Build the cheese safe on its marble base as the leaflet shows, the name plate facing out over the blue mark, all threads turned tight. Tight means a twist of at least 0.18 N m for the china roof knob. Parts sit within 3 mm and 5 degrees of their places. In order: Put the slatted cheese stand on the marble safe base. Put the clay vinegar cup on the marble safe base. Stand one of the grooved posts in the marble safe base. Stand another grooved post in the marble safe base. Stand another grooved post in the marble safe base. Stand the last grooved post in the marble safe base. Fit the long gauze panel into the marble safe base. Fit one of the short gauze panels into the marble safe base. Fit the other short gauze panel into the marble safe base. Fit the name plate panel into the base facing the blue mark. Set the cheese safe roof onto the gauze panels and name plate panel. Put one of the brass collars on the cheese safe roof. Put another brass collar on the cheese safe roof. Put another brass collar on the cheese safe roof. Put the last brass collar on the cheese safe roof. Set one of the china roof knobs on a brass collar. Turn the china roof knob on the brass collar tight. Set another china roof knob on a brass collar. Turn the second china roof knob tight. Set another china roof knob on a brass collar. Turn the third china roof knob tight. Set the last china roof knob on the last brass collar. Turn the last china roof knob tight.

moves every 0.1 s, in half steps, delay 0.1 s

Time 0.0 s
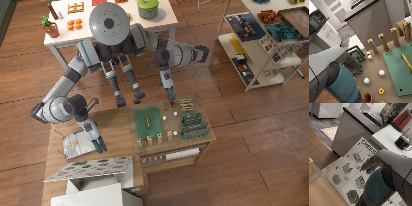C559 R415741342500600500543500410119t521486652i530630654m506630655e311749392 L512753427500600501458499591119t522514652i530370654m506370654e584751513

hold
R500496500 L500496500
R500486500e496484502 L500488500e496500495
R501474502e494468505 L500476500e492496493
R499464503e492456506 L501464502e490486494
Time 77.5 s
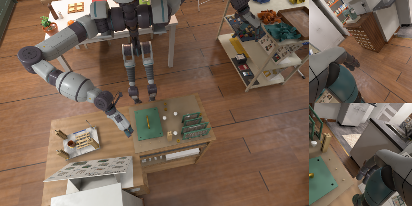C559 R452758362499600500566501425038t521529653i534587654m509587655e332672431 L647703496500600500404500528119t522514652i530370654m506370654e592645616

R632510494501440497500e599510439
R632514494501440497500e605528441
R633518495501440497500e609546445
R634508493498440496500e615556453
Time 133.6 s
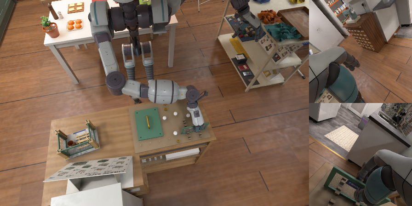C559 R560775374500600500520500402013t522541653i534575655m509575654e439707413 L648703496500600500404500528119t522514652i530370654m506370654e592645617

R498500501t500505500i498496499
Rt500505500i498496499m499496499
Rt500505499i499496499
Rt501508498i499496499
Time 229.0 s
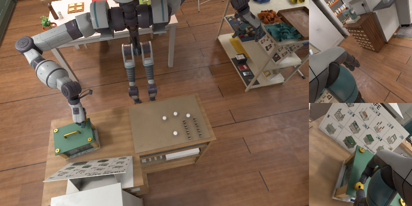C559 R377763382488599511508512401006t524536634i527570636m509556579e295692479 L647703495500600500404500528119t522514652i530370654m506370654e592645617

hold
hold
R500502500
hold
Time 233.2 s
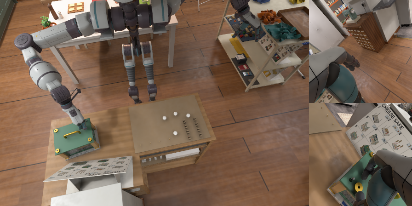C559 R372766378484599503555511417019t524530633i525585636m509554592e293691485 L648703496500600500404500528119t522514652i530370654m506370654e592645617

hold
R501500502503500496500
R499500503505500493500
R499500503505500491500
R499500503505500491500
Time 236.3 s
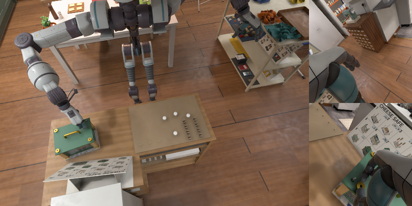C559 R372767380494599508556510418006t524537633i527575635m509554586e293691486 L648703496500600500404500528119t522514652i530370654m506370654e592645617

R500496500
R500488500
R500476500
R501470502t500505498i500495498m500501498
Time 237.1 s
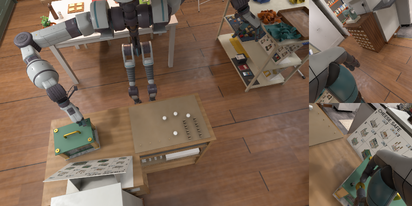C559 R375761381494599508556510418006t524537633i527574635m509555581e292690486 L648703496500600500404500528119t522514652i530370654m506370654e592645617

R517502507
R506500504
hold
hold
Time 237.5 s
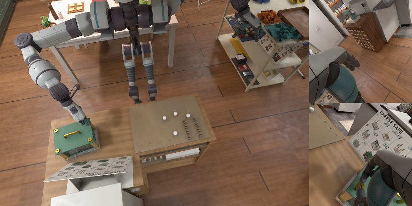C559 R379761382495600508556510417007t524537633i527574636m509556579e293690485 L648703496500600500404500528119t522514652i530370654m506370654e592645617

R499502498504500498500e500494496
R499504498505500496500
R498504496506500495500
R499504498506500495500
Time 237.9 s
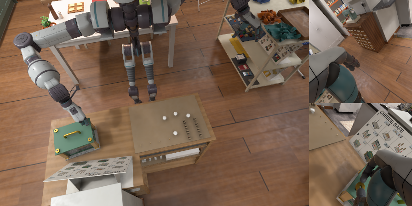C559 R378761382496599510556510418007t524537633i527574636m509556579e293689485 L648703496500600500404500528119t522514652i530370654m506370654e592646616

R502508499
R500510500
R500510500
R500510500
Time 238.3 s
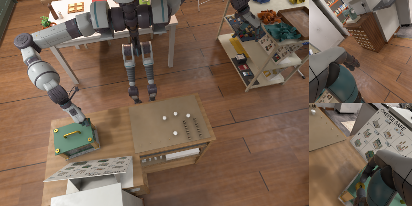C559 R378763382498599513556511418007t524537633i527574636m509556579e293690484 L648703496500600500404500528119t522514652i530370654m506370654e592646617

R500512500
R500510500
R500506500
hold
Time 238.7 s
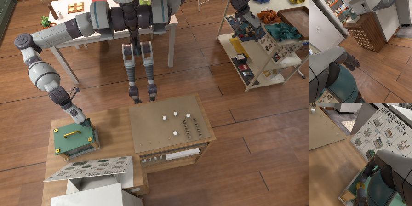C559 R378765382498599513556511418007t524537633i527574636m509556579e293690484 L648703496500600500404500528119t522514652i530370654m506370654e592646617

hold
hold
R500508500
R500514500
hold
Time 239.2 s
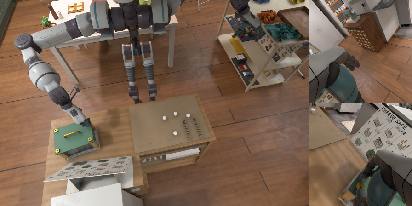C559 R378766382498599513556511418007t524537633i527574636m509556579e293691484 L648703496500600500404500528119t522514652i530370654m506370654e592646617

hold
R500502500
hold
Rt501504499i501496498m500500499
Rt500501500i500499500m500500499
R500504500t500499500i500501500m500500501
Rm500500501
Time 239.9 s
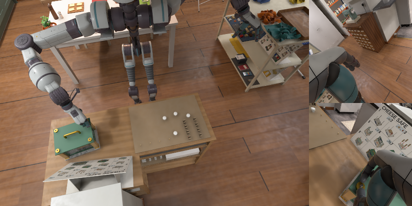C559 R378767382498599513556511418007t524537633i527574636m509556579e293691484 L648703496500600500404500528119t522514652i530370654m506370654e592646616

R500498500t500498500i500502500
R500476500
R500452500t500497500i499504500
R500444500t500494501i499508500m500499506
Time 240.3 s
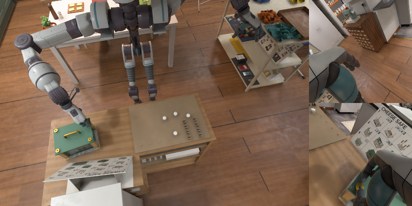C559 R378764382498599512556511418010t524535633i527576636m509556580e293691484 L647703495500600500404500528119t522514652i530370654m506370654e592646616

R501454502t500494501i499509500m500500507
R500472500t500497500m500500507
Rm500500507
Rt500501500m500499506
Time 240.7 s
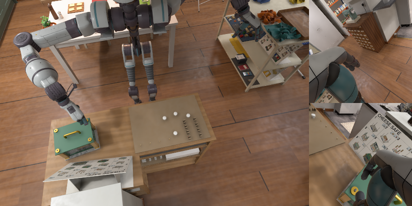C559 R379755382498599512556511418020t524530633i526585636m509556587e293689485 L648703496500600500404500528119t522514652i530370654m506370654e592646617

hold
hold
Rt501498504i499505506m499500506
Rt501486515i500518517m498504526
Rt502469519i501534518m498530551
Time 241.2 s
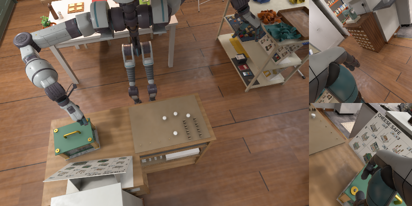C559 R378756382498599513556511418020t524530634i525587637m509554593e293689485 L648703496500600500404500528119t522514652i530370654m506370654e592646616

Rt499463513i505535509m501558552
Rt498471504i508522501m502568533
Rt496485499i507506500m502540512
Ri504502500m501522501
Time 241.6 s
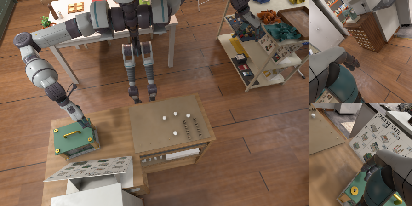C559 R378756382498599513556511418104t524492653i529626654m508607653e293689485 L648703496500600500404500528119t522514652i530370654m506370654e592646617

Ri501502499m500509499
Ri500503499
R504500503t500501501i500497501m500498500
R525502506t500504501i500492501m500493500
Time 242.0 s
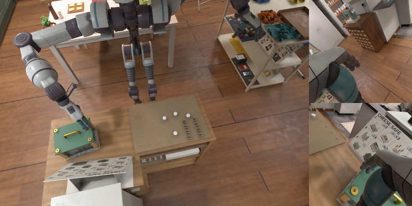C559 R378756382498599513556511418119t521487652i533629653m509630654e293689485 L648703496500600500404500528119t522514652i530370654m506370654e592646617

R553504508497500499500t500507501i500488501m500490500
R588510511t500510501i500489500m500489500e518510458
R611516513496498500500t500511500i500490500m500489500
R623522516t500511500i501490500m500489500
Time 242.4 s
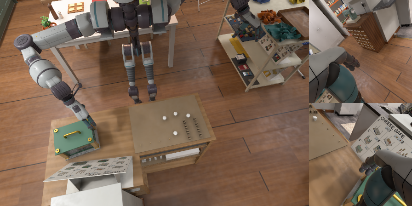C559 R389757384499599512556510418103t522494653i533617655m509619654e295690480 L647703496500600500404500528119t522514652i530370654m506370654e592645616

R627532519497500499500t500510500i501490500m500489500
R627532519495500498500t500510500i500489500m500489500e549536423
R627532519t500511500i500489500m500489500e555536420
R628530520496498500500t500510500i500489500m500489500e565542418
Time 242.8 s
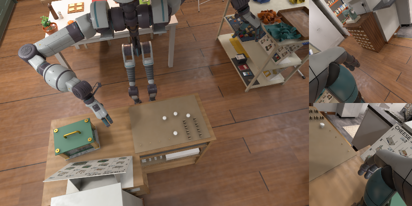C559 R416763387499600509557508418076t522507653i534604655m509605654e303697464 L648703496500600500404500528119t522514652i530370654m506370654e592645616

R629532520496498500500t500510500i500489500m500489500e572548419
R629532518t500510500i500495500m500494500e579550420
R629532518495500498500t500510500i500495500m500495500e587550422
R627534519t500499500i500498500m500499500e594552428
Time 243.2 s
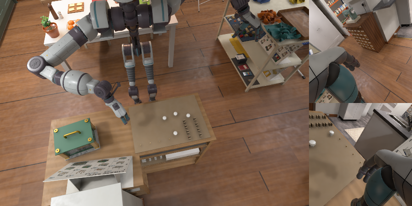C559 R443769391499600507557506418051t522520653i534591655m509592654e319707446 L648703496500600500404500528119t522514652i530370654m506370654e592645616

R628532520495500498500t500502499i500495499m500496499e600552432
R628532520t500501500i500499500m500498500e607552437
R628532520496498500500t500505500e613552443
R629530518495498498500t500501500i500500501e616548451
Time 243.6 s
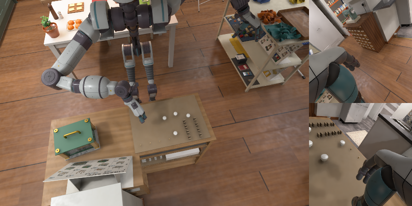C559 R470776395500600504557504418043t522524653i534587654m509589654e340718431 L647703496500600500404500528119t522514652i530370654m506370654e592645616

R627532519495500498500t500505499i500498499m500498499e618546459
R620530518496500500500t499500500i500500499m501500500e613540467
R607526515496498500500t500501500i500501500e604534476
R581522512m500501501e578526487
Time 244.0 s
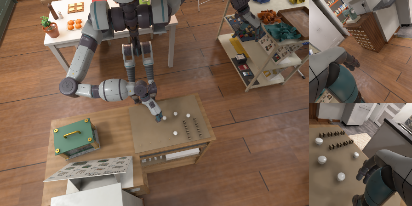C559 R497783398500600502557502418039t522528653i534587654m509588654e365727422 L648703496500600500404500528119t522514652i530370654m506370654e592645616

R555516509497500499500e552518493
R526506503
hold
R497500499
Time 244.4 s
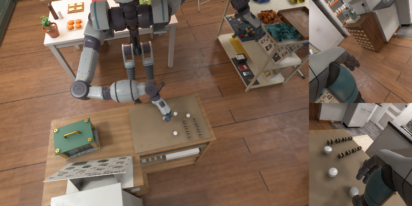C559 R510786401500600500558500418041t521527653i534588655m509589655e378731419 L648703496500600500404500528119t522514652i530370654m506370654e592645616

hold
hold
hold
R501516497
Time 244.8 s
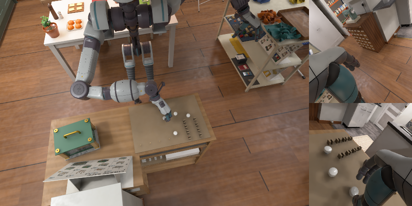C559 R510786400500600500558500418041t521527653i534588655m509589655e378731420 L647703496500600500404500528119t522514652i530370654m506370654e592645617

R501532497499500498500
R500540500
R498536501
R500528500
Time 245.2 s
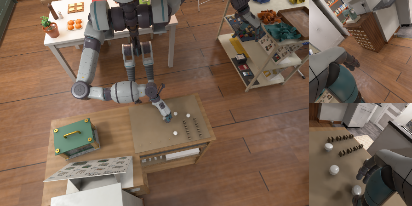C559 R510791400501600500558500418041t521527653i534588655m509589655e378734421 L648703496500600500404500528119t522514652i530370654m506370654e592645617

R500522500e501506502
R500512500
hold
hold
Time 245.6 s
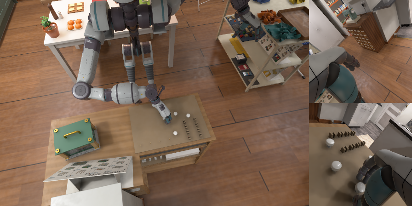C559 R510796400501600500558499418041t521527653i534588655m509589655e378736422 L648703496500600500404500528119t522514652i530370654m506370654e592645617

Rt500501500i500498500m500498500
Rt500504500i500494500m500494500
hold
Rt500504501i500494500m500494500
Rt500503501i500494500m500494500
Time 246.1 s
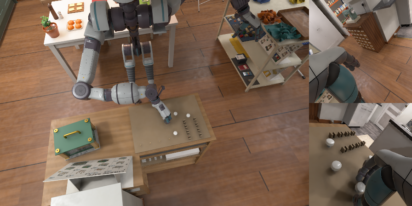C559 R510796400501600500558499418033t522530653i534584655m509584655e378736422 L648703496500600500404500528119t522514652i530370654m506370654e592645617

Rt500504500i500494500m500494500
Rt500506500i500494500m500494500
Rt500506500i500494500m500494500
Rt500501500i500499500m500497500
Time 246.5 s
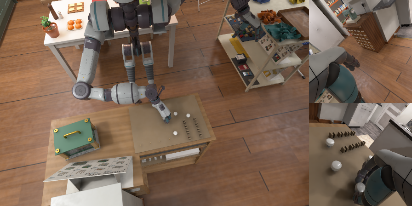C559 R510796400501600500558499418022t522534654i534577655m509577655e378736422 L648703496500600500404500528119t522514652i530370654m506370654e592645617

Rt500506498i499497498m500497498
Rt501511497i499495498m500496497
Rt501514496i499494498m500495497
hold
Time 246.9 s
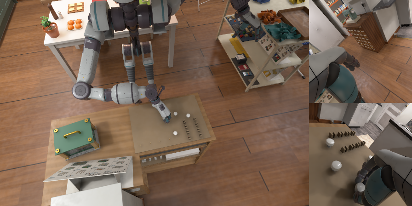C559 R510796400501600500558499418019t522535653i534575654m509576654e378736422 L648703496500600500404500528119t522514652i530370654m506370654e592645616

Ri499493498m499494498
Rt500513497m499493498
hold
hold
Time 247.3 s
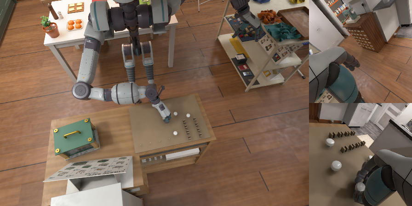C559 R510796400501600500558499418018t522537653i534575655m509576655e378736422 L648703496500600500404500528119t522514652i530370654m506370654e592645617

R495478498500498500500t501514496m500493497
R486454494500494500500i498493498
R455446480500480500500t501515496e441448493
R423454469500466500500e405432501
